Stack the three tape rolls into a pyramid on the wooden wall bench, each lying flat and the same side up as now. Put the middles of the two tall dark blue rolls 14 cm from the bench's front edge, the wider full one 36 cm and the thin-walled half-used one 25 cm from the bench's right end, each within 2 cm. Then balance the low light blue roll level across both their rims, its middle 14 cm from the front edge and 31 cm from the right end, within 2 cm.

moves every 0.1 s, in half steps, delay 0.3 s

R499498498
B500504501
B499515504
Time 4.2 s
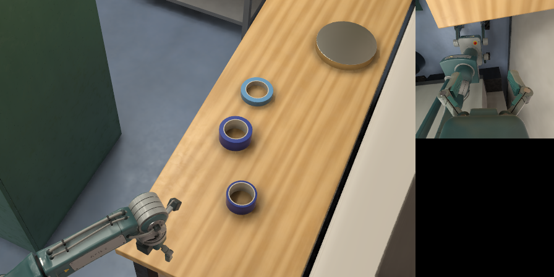C556 R468831393500600500586500449070

B498529508
B498543511
B497554513
B497559515
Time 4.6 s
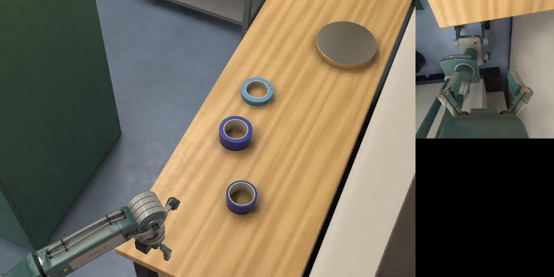C556 R464832396499600500587501450070

B496560516
B496557515
B497551514
B498541511
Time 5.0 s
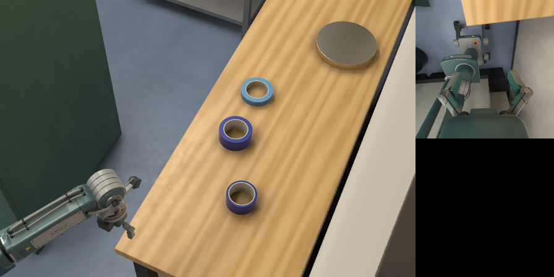C556 R437831411500600500589500454070

B498528508
B499514504
B503507501
B513512500
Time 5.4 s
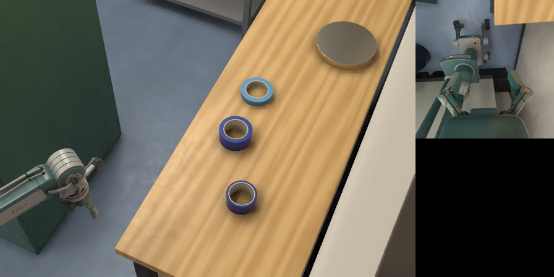C556 R417831422500600499590500457070

B524524500
B532534500
B532535500
B526528499
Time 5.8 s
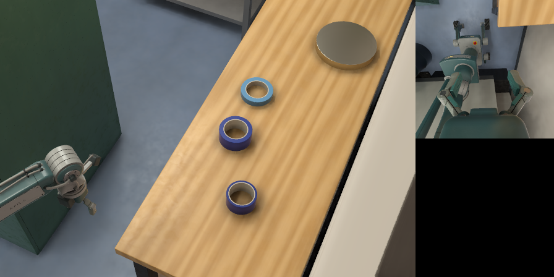C556 R417832427499600500590501457070

B515515499
B506503500
B506497500
B515497500
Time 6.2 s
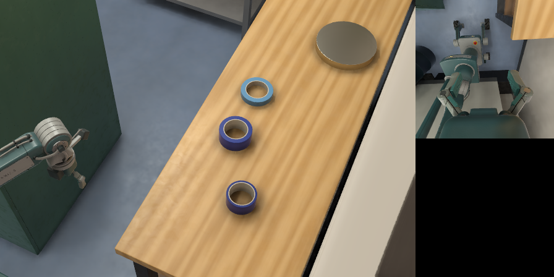C556 R408831444500600499590500457070

B525499501
B534501501
B541502500
B548501500
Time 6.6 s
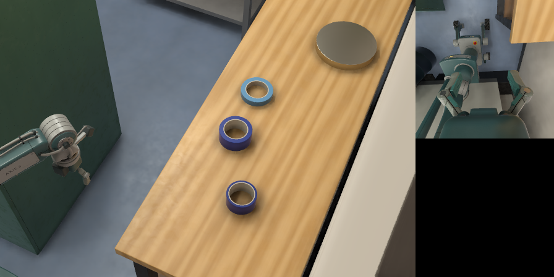C556 R413832448499600500590501457070

B555501501
B559500501
B564500500
B567499500
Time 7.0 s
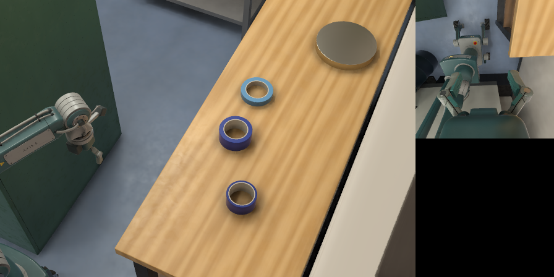C556 R421832467500600500590500457070

B569499501
B571500501
B571500501
B570500501
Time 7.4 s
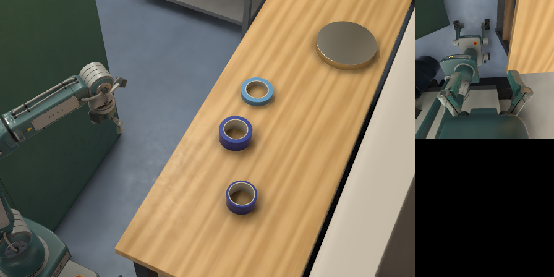C556 R433832493500600500590500457070

B567500501
B565500500
B561500500
B556500501
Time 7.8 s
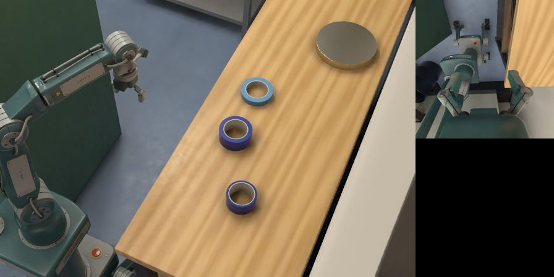C556 R446832520499600500591500457070

B550501501
B542500500
B535500500
B528500500
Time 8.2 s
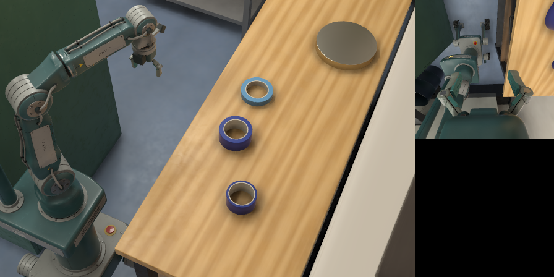C556 R456832543499600500591500458070

B520500500
B511500500
hold
hold
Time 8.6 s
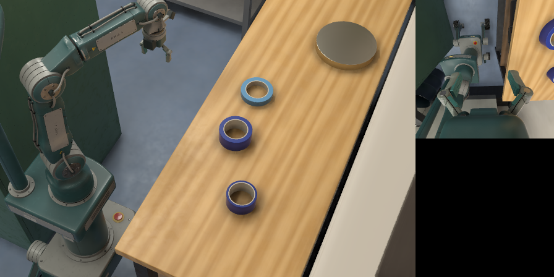C556 R461832554499600500591500458070

hold
hold
R524512485500500500470
R550530470
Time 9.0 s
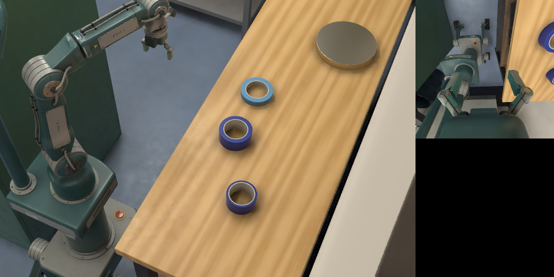C556 R461832555500600500591500458070

R569542459
R577544453
R580548451
R579548452
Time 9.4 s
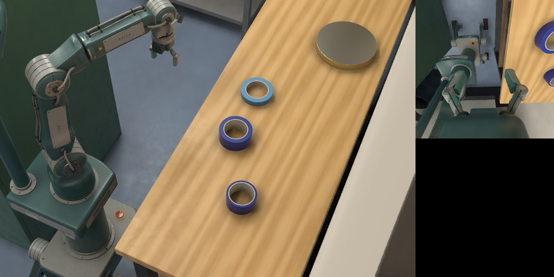C556 R470837550499600500591501458046

R581548453
R580548454
R579550452
R575552454
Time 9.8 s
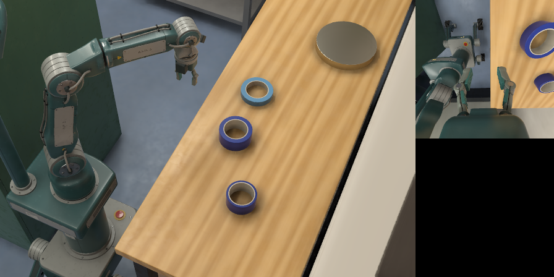C556 R487848540499600500591501458040

R573558457
R567562460
R553558468
R536548479
